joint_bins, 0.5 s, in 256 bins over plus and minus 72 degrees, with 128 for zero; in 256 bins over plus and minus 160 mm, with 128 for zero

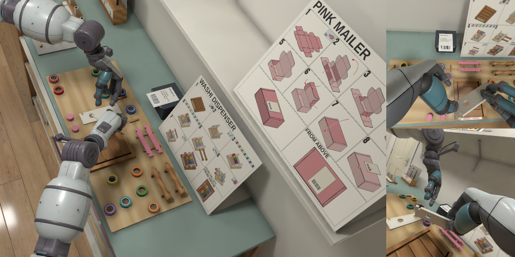R joints 57 34 -46 113 23 -44 34, 742 16 161, 39 36 -85, 75 41 52, 0, tips 21 46 153, 29 66 155, 5 67 153. L joints 95 46 -76 92 83 -71 73, 758 139 163, -39 -54 -75, -79 -22 57, 31, tips 21 -22 153, 22 -93 155, 8 -54 93. Torso joints 475. Base. Camera 403 -839 1388, 39 48 -79, 88 -45 16

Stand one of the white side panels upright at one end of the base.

157 129 104 102 215 132 58 0 128 128 128 128 128 128 128 128 128 123 150 125 153 95 152 115 66 128 128 128 128 128 128 128 128 128 128 128 128 128
